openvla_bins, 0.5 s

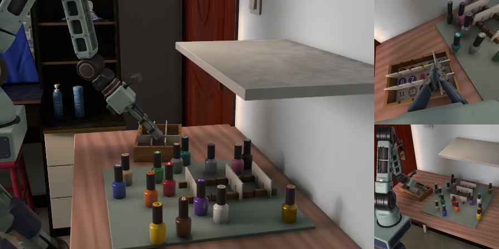R -96 26 1443, 67 70 24, 3 30 -95, 2. Base. Camera 536, 0 -95 -30

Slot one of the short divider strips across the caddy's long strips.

129 135 131 128 128 128 0 128 128 128
